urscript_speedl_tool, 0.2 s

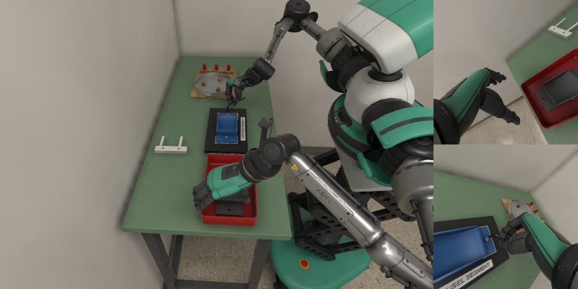R 57 609 856, -6 100 3, -64 -7 76, 0, tips 16 39 124, 25 55 125, 7 54 125, -10 43 56, -22 42 51. L 7 527 343, 0 100 0, 100 0 -8, 96, tips 15 10 124, 21 -102 125, 4 -104 125, -12 -104 121, -28 -102 104. Base. Camera 695, -1 71 71, 100 2 0

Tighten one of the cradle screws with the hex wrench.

speedl(in_tool([0.005, 0.059, -0.006, 0.05, 0.14, -2.08]), a=5) # right
rq_move(255) # right
set_thumb([0.000, 0.000, 0.000]) # right
set_index([0.000, 0.000, 0.000]) # right
set_middle([0.000, 0.000, 0.000]) # right
set_ring([0.000, 0.000, 0.000]) # right
set_little([0.000, 0.000, 0.000]) # right
speedl(in_tool([0.000, 0.000, 0.000, 0.00, 0.00, 0.00]), a=5) # left
rq_move(0) # left
set_thumb([0.000, 0.000, 0.000]) # left
set_index([0.000, 0.000, 0.000]) # left
set_middle([0.000, 0.000, 0.000]) # left
set_ring([0.000, 0.000, 0.000]) # left
set_little([0.000, 0.000, 0.000]) # left
set_base([0.000, 0.000, 0.00])
